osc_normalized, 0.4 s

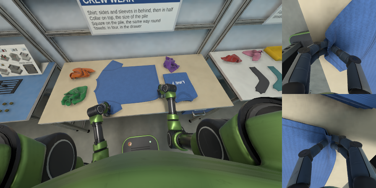R 528 -238 818, 1 0 -100, -94 -34 -1, 6, tips 0 -11 146, 12 14 146, -12 11 147. L 403 254 818, 0 0 -100, 96 -26 0, 8, tips 0 13 145, 12 -11 147, -12 -14 146. Base. Head -6 60. Camera 97 -7 1639, 49 -5 -87, -10 -100 0

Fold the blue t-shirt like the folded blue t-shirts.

[0.001, 0.001, 0.008, 0.000, 0.000, 0.000, 1.00, 0.000, 0.025, -0.001, 0.000, -0.038, -0.002, 0.000, -0.035, 0.004, 0.000, 0.000, -0.002, 0.000, 0.000, 0.000, 1.00, 0.000, -0.032, 0.001, 0.000, 0.036, 0.001, 0.000, 0.027, -0.004, 0.000, 0.000, 0.000, 0.000, 0.000]
